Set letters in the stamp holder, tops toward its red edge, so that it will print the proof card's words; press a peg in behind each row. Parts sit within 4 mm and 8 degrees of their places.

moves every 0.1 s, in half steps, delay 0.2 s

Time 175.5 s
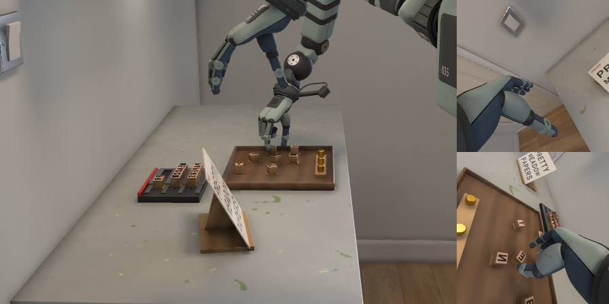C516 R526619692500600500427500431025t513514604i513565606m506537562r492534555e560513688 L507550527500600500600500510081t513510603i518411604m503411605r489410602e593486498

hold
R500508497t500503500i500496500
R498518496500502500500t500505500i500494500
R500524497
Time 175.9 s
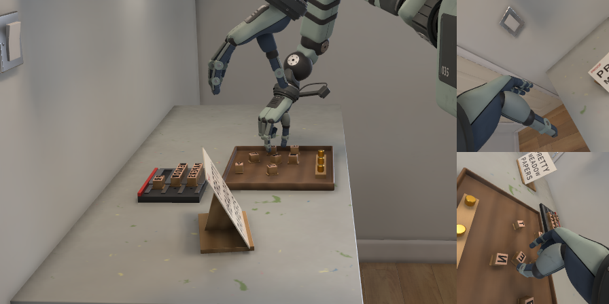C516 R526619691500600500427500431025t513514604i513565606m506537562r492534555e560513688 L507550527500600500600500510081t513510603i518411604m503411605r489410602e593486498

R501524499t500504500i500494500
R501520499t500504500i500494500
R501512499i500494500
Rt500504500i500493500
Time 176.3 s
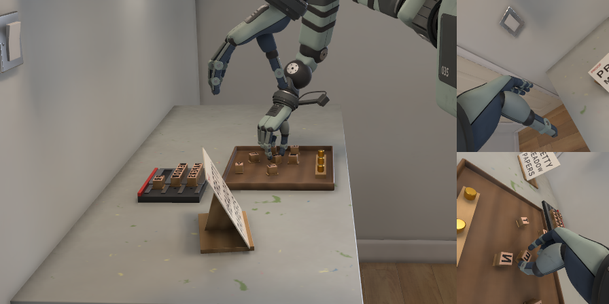C516 R526625691500600500427500432015t513519604i513557606m506537562r492534555e559518690 L507550527500600500600500510081t513510603i518411604m503411605r489410602e593486498

R503500500t499504500i500493500
Rt499504500i500493500
Rt500503499i501495498
Rt501509498i502490496m500500498r500500499
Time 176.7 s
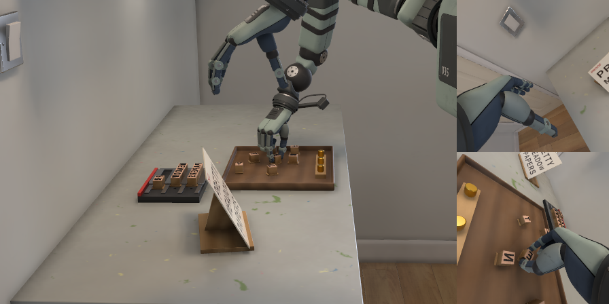C516 R526626691500600500427500432010t512522605i513551607m506537562r492534555e558518690 L508550527500600500600500510081t513510603i518411604m503411605r489410602e593486498

Rt502514496i503486494m500500497r500500497
Rt502515496
Rt502516495i502486495m500500497
Rm500500497r500500498
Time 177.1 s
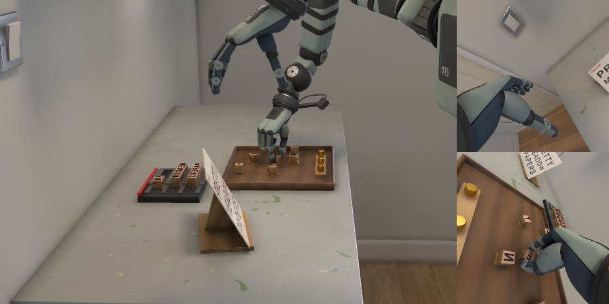C516 R526626691500600500427500432009t513522604i514550605m506537560r492534553e558518690 L507550527500600500600500510081t513510603i518411604m503411605r489410602e593486498

Rr500500498
R501496499t502514496m500500497r500500498
R501480499
R501462499m500500497r500500498
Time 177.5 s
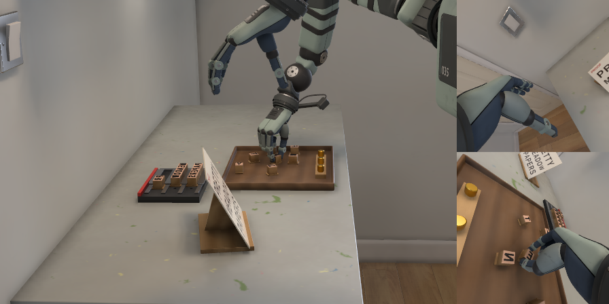C516 R526626691500600500427500432008t513523604i514550606m506537557r492534551e558518690 L507550527500600500600500510081t513510603i518411604m503411605r489410602e593486498

R500450494
R491448489500504500500
R469464472500514500500m500501498r500501498
R445484454500522500500
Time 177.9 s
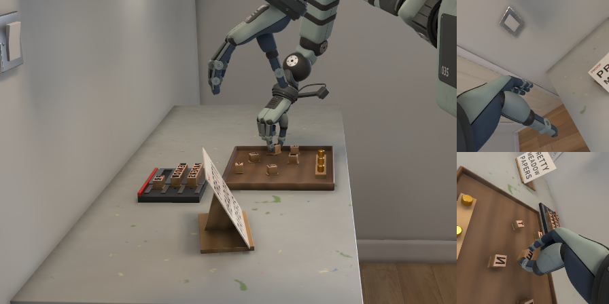C516 R525618690500600500426500432008t513523604i514550606m506537554r492534549e560513688 L508550527500600500600500510081t513510603i518411604m503411605r489410602e593486498

R418496436501532499500
R402498424501538499500
R397498417503540500500r499501499
R397498417501542501500
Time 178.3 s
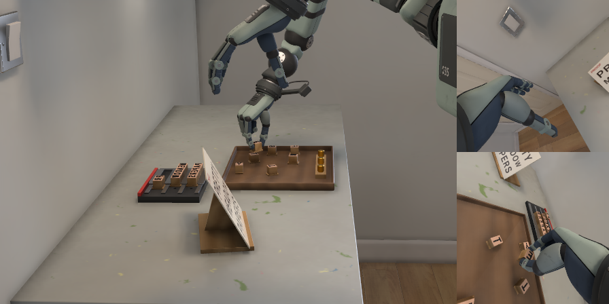C516 R511615680501600500415501448009t513523604i514550606m506538553r492535547e556508680 L507550527500600500600500510081t513510603i518411604m503411605r489410602e593486498

R397498417501542501500
R397498417500542500500
R397500417501542499500
R397504420501542499500
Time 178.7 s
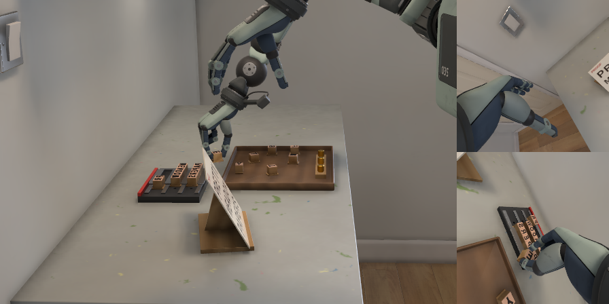C516 R488615662501600501403501476009t513523604i514550606m506538553r491536546e548508662 L507550527500600500600500510081t513510603i518411604m503411605r489410602e593486498

R402506424501540501500
R412506433501536501500
R438504453500526500500
R466504472500516500500
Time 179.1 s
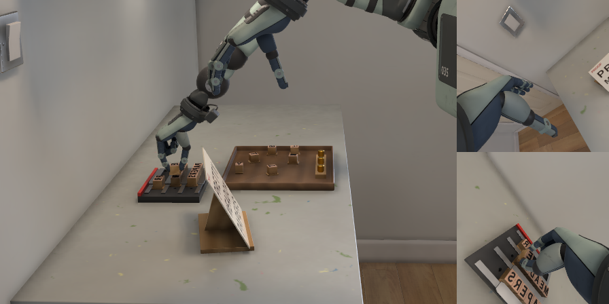C516 R463616644502600501400502508009t513523604i514550606m506538553r491536546e540520642 L507550526500600500600500510081t513510603i518411604m503411605r489410602e593486498

R484502488500508500500
R494500495501504501500
hold
R501498501
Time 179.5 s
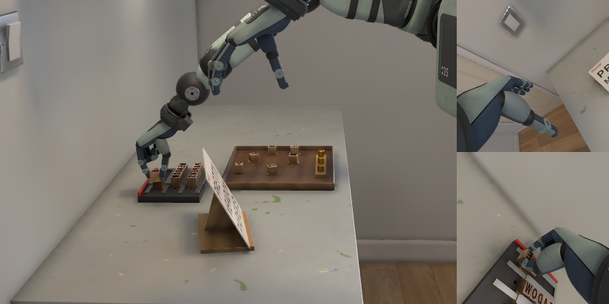C516 R457617640502600501401502516009t513523604i514550606m506538552r491536546e539525638 L508550526500600500600500510081t513510603i518411604m503411605r489410602e593486498

hold
Rt503515496
hold
hold
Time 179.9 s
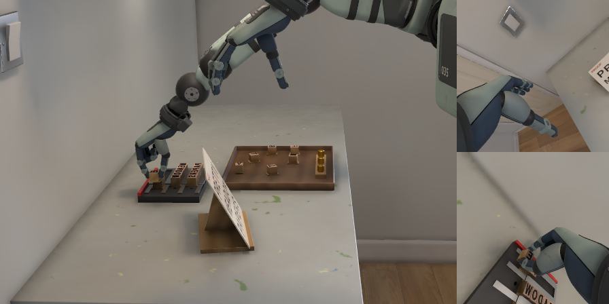C516 R457617640502600501401502517008t513523604i514550606m506538553r491536546e539525638 L507550526500600500600500510081t513510603i518411604m503411605r489410602e593486498

hold
hold
R503498503
hold
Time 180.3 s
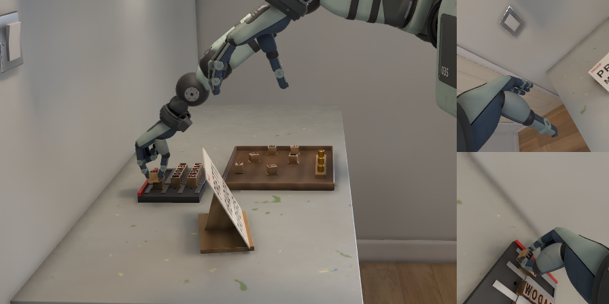C516 R457617640502600501401502517008t515523604i514550606m506538553r491536546e539525638 L508550526500600500600500510081t513510603i518411604m503411605r489410602e593486498

R503498503
hold
hold
R506502500502490513500
R508506499504480522500
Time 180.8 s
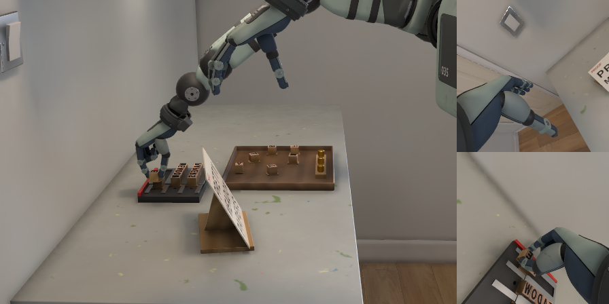C516 R457617640502600501401502517008t515523604i514550606m506538553r491536546e539525638 L507550526500600500600500510081t513510603i518411604m503411605r489410602e593486498

R509512502506486524500t500514496
R504516504504494520500
R503516508501498511500
R504510517
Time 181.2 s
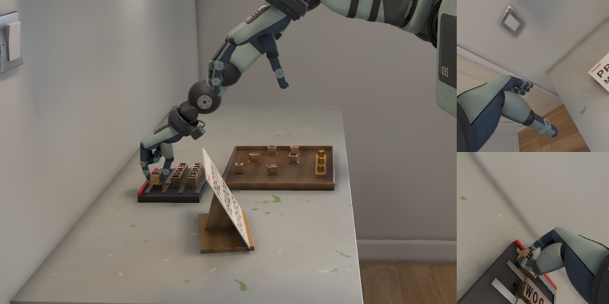C516 R458619640487599504401487507008t514523604i514550606m506538552r491536546e539524638 L508550526500600500600500510081t513510603i518411604m503411605r489410602e593486498

R506502527
R506500529
R504502520
R503506508
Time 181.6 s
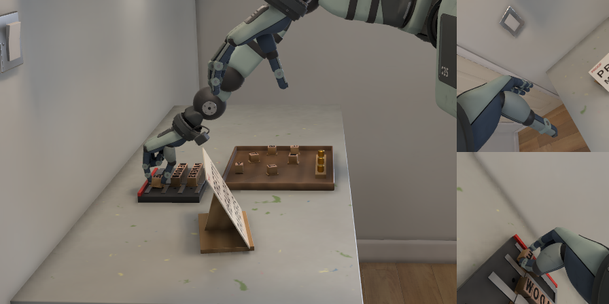C516 R458621644484599504401484507008t514523604i514550606m506538552r491536546e538525640 L507550526500600500600500510081t513510603i518411604m503411605r489410602e593486498

R506504500
R510502498
R510500498500500494500
R506500500499500489500
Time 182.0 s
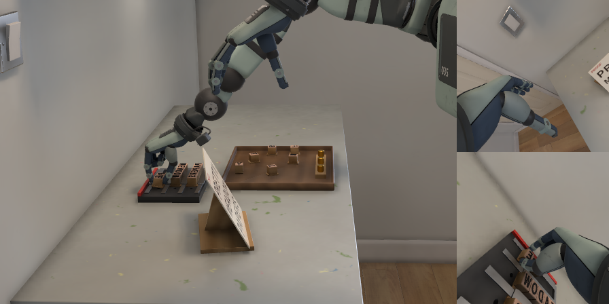C516 R459622646484599504402484507008t514523604i514551606m506538552r491536546e538526641 L507550526500600500600500510081t513510603i518411604m503411605r489410602e593486498

R501502499497500482500
R500504500497500479500
R500504500498500485500
R501502499
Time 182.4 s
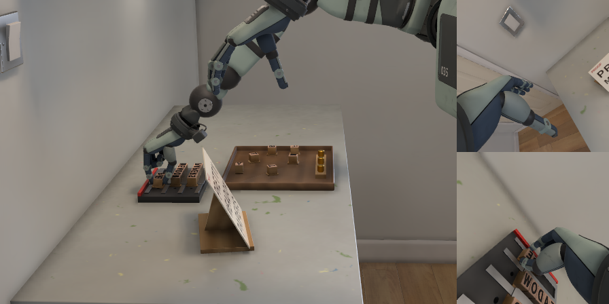C516 R459623646495600503400495507008t514524604i513551606m506538552r491536546e538527642 L507550526500600500600500510081t513510603i518411604m503411605r489410602e593486498

hold
R503500500
R503500500
hold
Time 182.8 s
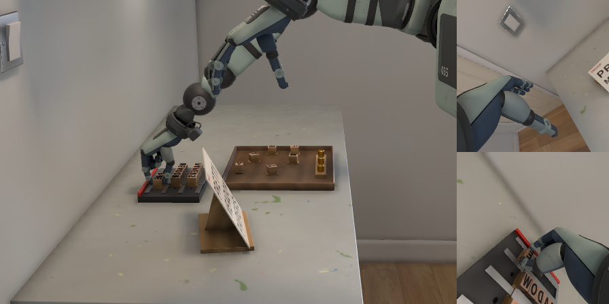C516 R459623646498600503400498507008t514524604i513551606m506538552r491536546e538528642 L507550526500600500600500510081t513510603i518411604m503411605r489410602e593486498

Rt500510498i502487496
R503500500t500503499i500496499
Rt500499500i500501500
hold
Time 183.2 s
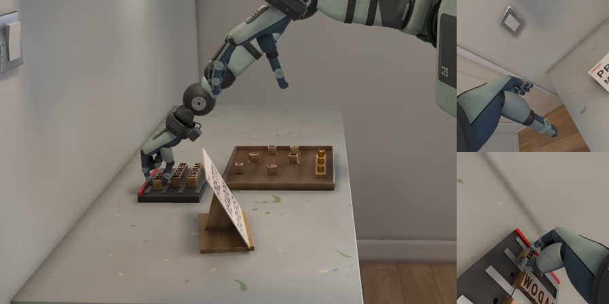C516 R459623646498600503400498507009t514524604i513552606m506538552r491536546e538528642 L507550526500600500600500510081t513510603i518411604m503411605r489410602e593486498

Rt500499500
Rt500499500i500500499
R503494500t500497500i500502500
R503484500t500494500i500508499m500499502r500499503
R504474501t499491500i499512499m500500504r500499504
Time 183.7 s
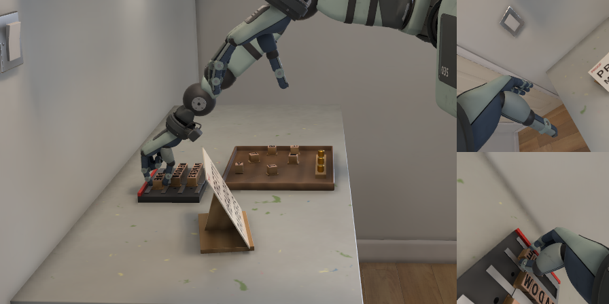C516 R459624646498600503400498507011t514522604i513553606m506538552r491536546e538528642 L508550526500600500600500510081t513510603i518411604m503411605r489410602e593486498

R507466504t499491500m500500505r500500505
R516464506500498500500t499495500m500500505r501499505
R544474517500494500500t500499500i500501500m499500505r501499504
R573488530500490500500t500501500m499499504r500499503
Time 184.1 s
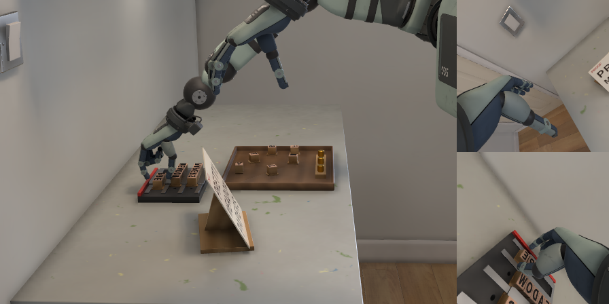C516 R459619646498600503400498507024t513514604i513564605m506537556r491535550e539524642 L507550526500600500600500510081t513510603i518411604m503411605r489410602e593486498

R596496540499486499500m500499503r500499502
R609498543499484499500
R615498548499484499500m500500501r500500501
R616500547499484499500
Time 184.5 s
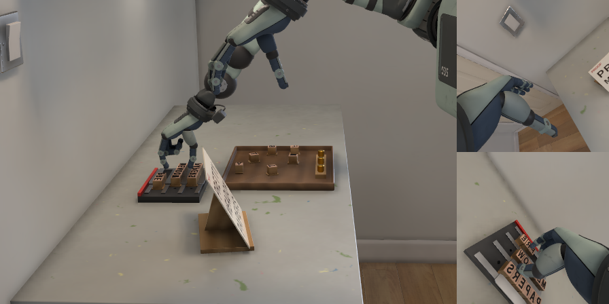C516 R473616651498600502400498500025t513513604i512565605m505536561r491534554e543513647 L507550526500600500600500510081t513510603i518411604m503411605r489410602e593486498

R615502545499484499500
R615506545497484497500
R612510546497484497500
R605512542499484499500
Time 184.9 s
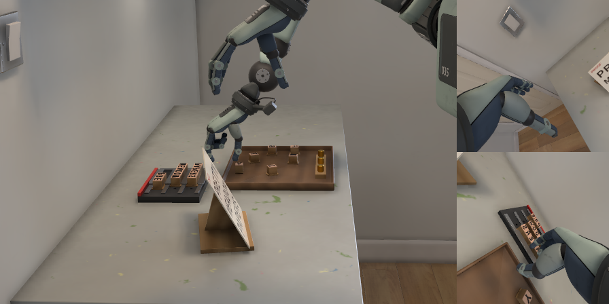C516 R498616661498600502401499488025t513513604i513565605m505536562r491534555e549504657 L508550526500600500600500510081t513510603i518411604m503411605r489410602e593486498

R577512531500488500500
R546508517
R525504508499496499500
R511500502
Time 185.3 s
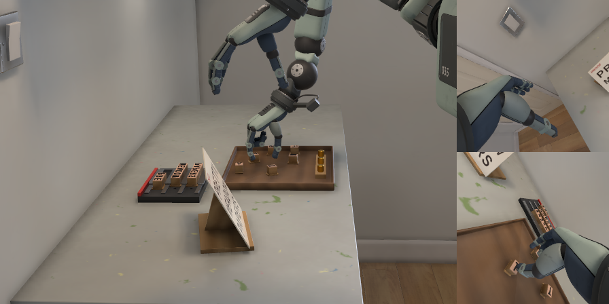C516 R519618669499600500402499478025t513513604i513565605m505536562r491534555e554504672 L508549527500600500600500510081t513510603i518411604m503411605r489410602e593486498

R506500500
hold
hold
R504508501t500503500i500497500
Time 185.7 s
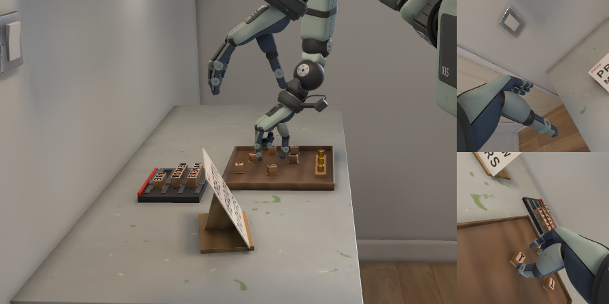C516 R522619670500600500403500476025t513513604i513565605m505536562r491534555e555505674 L507550527500600500600500510081t513510603i518411604m503411605r489410602e593486498

R507520501500498500500t500505500i500496500
R506526502i500496500
R503524500t500504500i500496500
R501518499t500504500i500496500
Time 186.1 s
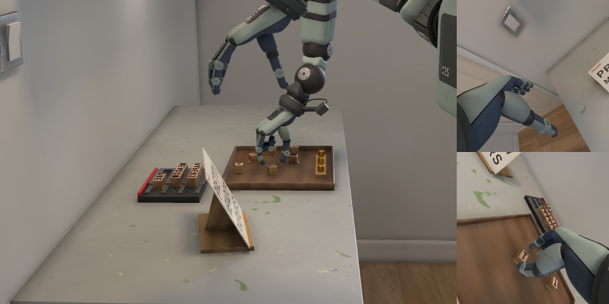C516 R523622670500600500403500475021t513516604i513562605m505536562r491534555e554507676 L508550527500600500600500510081t513510603i518411604m503411605r489410602e593486498

R503512500t500504500i500496500
R503506500t500504500i500496500
Rt500504500i500496500
Rt500504500i500496500
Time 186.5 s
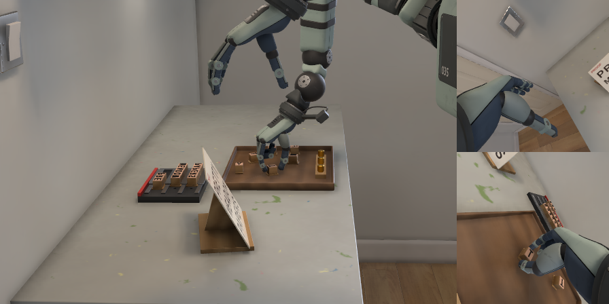C516 R523626671500600500403500475014t513521604i513558605m505536562r491534555e553511677 L507550527500600500600500510081t513510603i518411604m503411605r489410602e593486498

Rt500504500i500496500
Rt499504500i500496500
Rt500502499i500498499
Rt500507498i501493498m500500499r500500499
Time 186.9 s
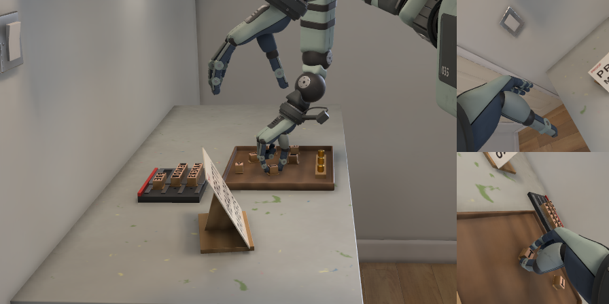C516 R523626671500600500403500475009t513524605i513555606m505536562r491534555e553511677 L507550527500600500600500510081t513510603i518411604m503411605r489410602e593486498

Rt501512496i502488496m500500497r500500497
Rt501513496i502487496
Rt501513496i502487496m500500497
Rm500500497r500500498
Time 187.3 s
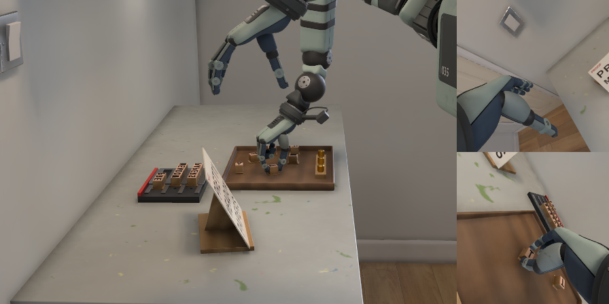C516 R523626671500600500403500475007t513525604i513553605m505536560r491534554e553511677 L507550527500600500600500510081t513510603i518411604m503411605r489410602e593486498

Rr500500498
R501498499m500500497r500500498
hold
Rm500500498r500500498
Rt502513496m500500498
hold
Rm500501498r500501498
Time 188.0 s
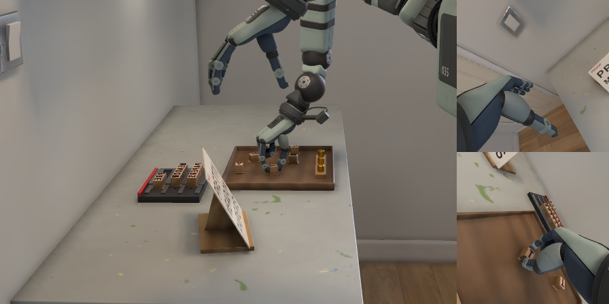C516 R523626670500600500403500475007t513526604i513553605m505537555r492534550e553511677 L507550527500600500600500510081t513510603i518411604m503411605r489410602e593486498

R501488499
R501472499
R500456497
R496446496r500501499
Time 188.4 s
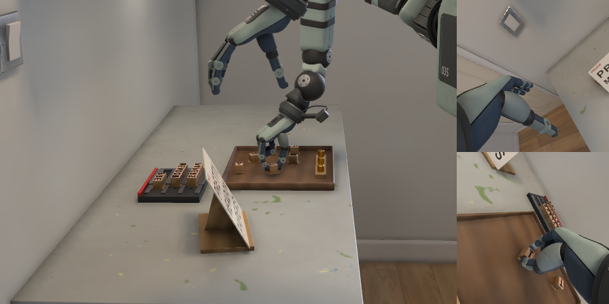C516 R523624670500600499403500475007t513526604i513553605m505538553r491535548e554509676 L507550527500600500600500510081t513510603i518411604m503411605r489410602e593486498

R477454487500504500500
R447476472501510501500
R417492458501516501500
R396498448500518500500
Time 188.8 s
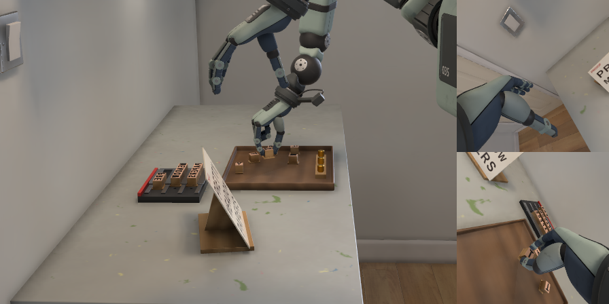C516 R517615667499600500402499479007t513526604i513553605m505538553r491536547e555501669 L508549527500600500600500510081t513510603i518411604m503411605r489410602e593486498

R387500443501520501500
R389500442501520501500
R389498442500520503500
R389500444500522503500
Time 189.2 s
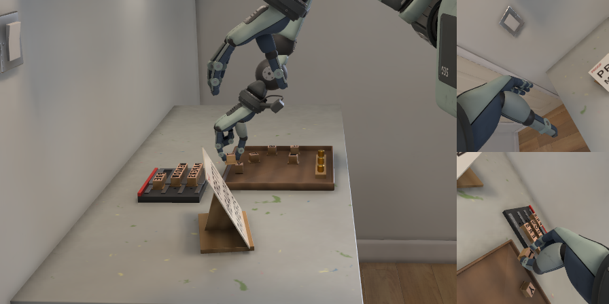C516 R496615658499600501400499491007t513526604i513553605m505538553r491536547e549503656 L507550526500600500600500510081t513510603i518411604m503411605r489410602e593486498

R388504446500522503500
R390506446500520503500
R411506456501516501500
R443504471501510501500
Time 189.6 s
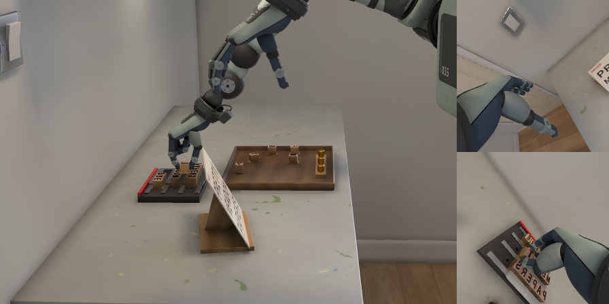C516 R468616644498600501400498508007t513526604i513553605m505538553r491536547e541516641 L507550526500600500600500510081t513510603i518411604m503411605r489410602e593486498

R471502485500506503500
R487500497
R496500499
hold
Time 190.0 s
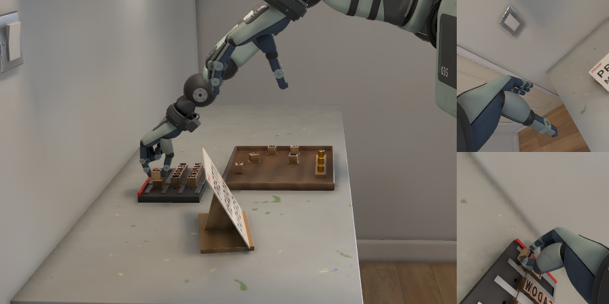C516 R459617640497600501401497513007t513526604i513553605m505538553r491536547e539522638 L507550526500600500600500510081t513510603i518411604m503411605r489410602e593486498

R501498501
hold
hold
hold
hold
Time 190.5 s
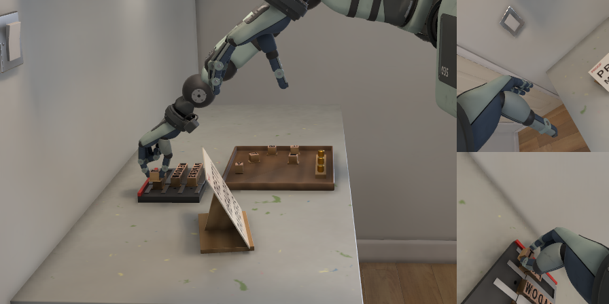C516 R458617640497600501401497513007t513526604i513553605m505538553r491536547e539523638 L508550526500600500600500510081t513510603i518411604m503411605r489410602e593486498

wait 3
R503504503502498507500
R503512505501498514500
R504518504501498517500
R504518504503498518500
R505514510
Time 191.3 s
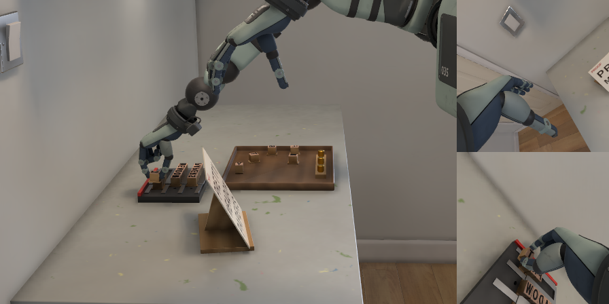C516 R458618640492600502401492512007t513526604i513553605m505538553r491536547e539524638 L508550526500600500600500510081t513510603i518411604m503411605r489410602e593486498

R505508518
R504502525499500501500
R506502529
R506504521
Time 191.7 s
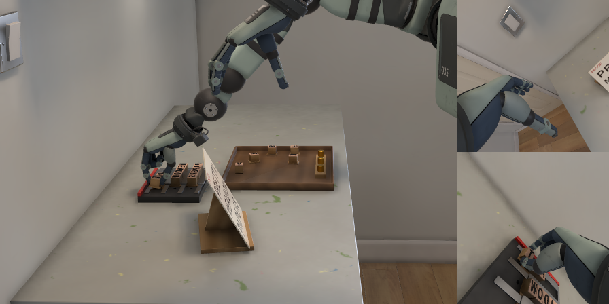C516 R459621642484599503402484511007t513526604i513553605m505538553r491536547e539525638 L507550526500600500600500510081t513510603i518411604m503411605r489410602e593486498

R503504508
R506504500
R508502499
R507500498500500494500
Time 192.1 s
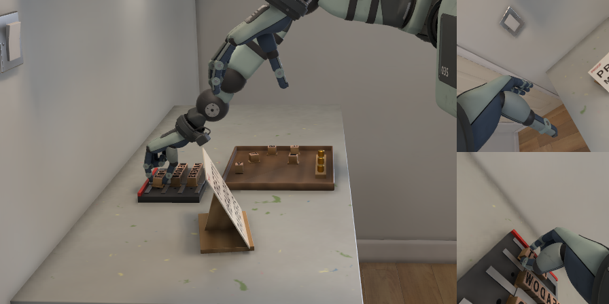C516 R459622646484599503402483511007t513526604i513553605m505538553r491536547e538526641 L508550527500600500600500510081t513510603i518411604m503411605r489410602e593486498

R506500500499500489500
R501502499497500482500
R500502500497500479500
R500502500499500486500
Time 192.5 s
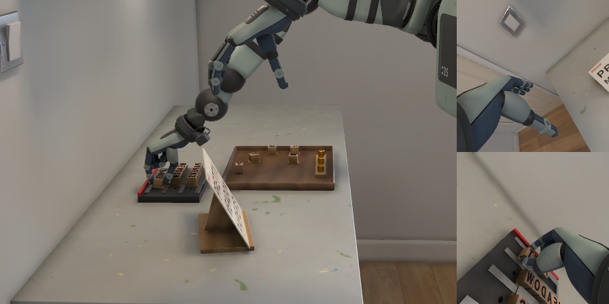C516 R460623646489599502401489511007t514527604i513554605m505538553r491536547e538526641 L507550526500600500600500510081t513510603i518411604m503411605r489410602e593486498

R500502500
hold
hold
R503500500t501509498i501489497
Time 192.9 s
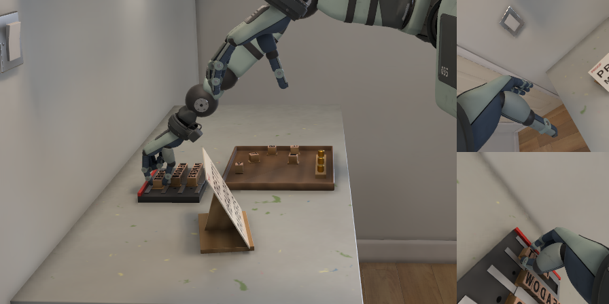C516 R459624646497600501401497512007t513527604i513554605m505538553r491536547e538528641 L507550526500600500600500510081t513510603i518411604m503411605r489410602e593486498

Rt500503499i500496499
Rt500499500i500501500
hold
Rt500499500
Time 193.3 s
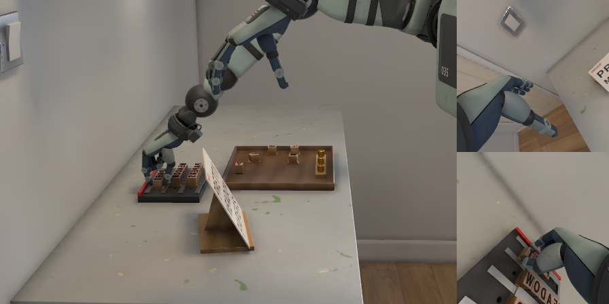C516 R459624646497600501401497512008t513526604i513555605m505538553r491536547e538528641 L508550526500600500600500510081t513510603i518411604m503411605r489410602e593486498

R501494501i500501500
R501484501t500497500i500503500
R503472500t500493500i500507500m500499503r500499502
R504464501500504500500t500490500i500508500m500499506r500498505
R507464507500510500500m500499506r500498505
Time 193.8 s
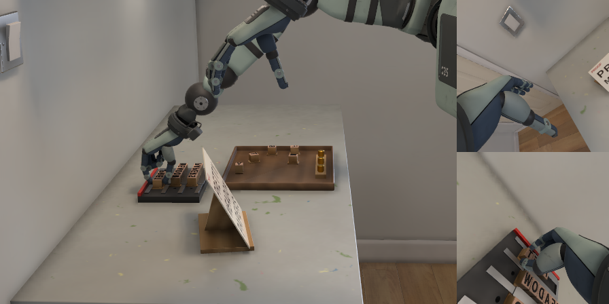C516 R459622646497600501401497512012t513523604i513558605m505538553r491536547e538527641 L507550526500600500600500510081t513510603i518411604m503411605r489410602e593486498

R518474516500524500500m500500505r500499505
R531488528499542499500m500500504r500500504
R546498541499564499500r500500503
R559500555501584499500t500499500r500500502
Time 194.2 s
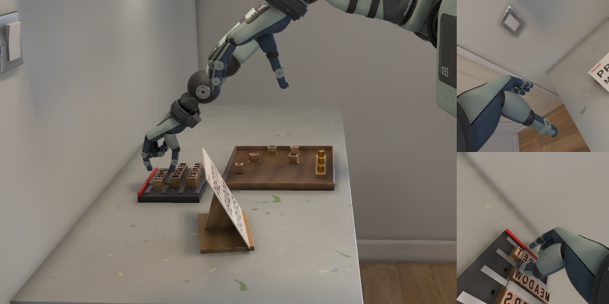C516 R462616648497600502403497525023t513515604i513565605m505536560r492534553e540521640 L508550526500600500600500510081t513510603i518411604m503411605r489410602e593486498

R565498560501594499500
R566498564500598500500
R569500567500600500500
R569500567500600497500
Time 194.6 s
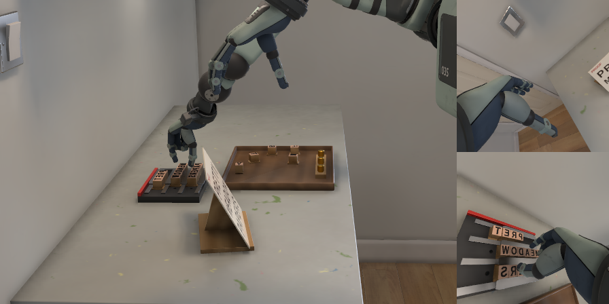C516 R474616660499600502436498576024t513514604i513565605m505536562r492534555e541518638 L508550526500600500600500510081t513510603i518411604m503411605r489410602e593486498

R569500567500600497500
R569500567499600499500
R571500565500600500500
R571500565500600500500
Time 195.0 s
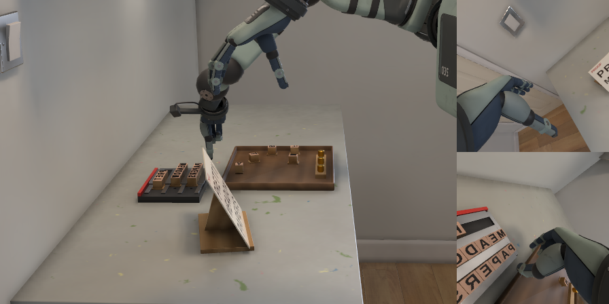C516 R489616674500600501504499600024t513514604i513565605m505536562r492534555e539522640 L507550526500600500600500510081t513510603i518411604m503411605r489410602e593486498

R569502564499598499500
R568506563499596499500
R562510557500586500500
R551512548500572500500
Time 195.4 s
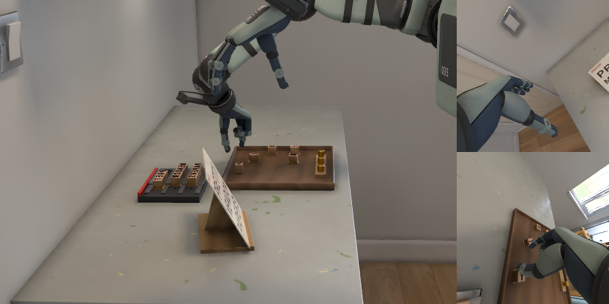C516 R503616687500600500571500571024t513514604i513565605m505536562r492534555e538530649 L507550526500600500600500510081t513510603i518411604m503411605r489410602e593486498

R537510533500550500500
R524508518500528500500
R515502508500514500500
R509500502
